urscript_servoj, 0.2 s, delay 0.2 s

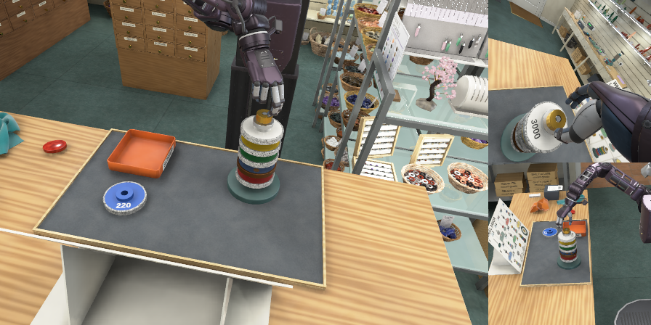R joints 127 22 -113 91 106 -50 31, 535 29 262, 0 0 -100, 80 60 0, 46, tips 13 10 104, 20 69 105, 5 69 105, -8 34 56, -18 33 50. Torso joints 655. Base. Camera 1192 36 661, -75 -4 -66, -14 99 10
servoj([2.2097, 0.3815, -1.9651, 1.5895, 1.8473, -0.8761, 0.5363])
rq_move(110)
set_thumb([0.013, 0.010, 0.104])
set_index([0.020, 0.069, 0.105])
set_middle([0.005, 0.069, 0.105])
set_ring([-0.008, 0.034, 0.056])
set_little([-0.018, 0.033, 0.050])
set_torso([0.655])
set_base([0.000, 0.000, 0.0000])

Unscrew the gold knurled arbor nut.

servoj([2.3966, 0.0913, -2.1844, 1.5525, 1.7812, -1.1362, 1.5424])
rq_move(109)
set_ring([-0.009, 0.034, 0.055])
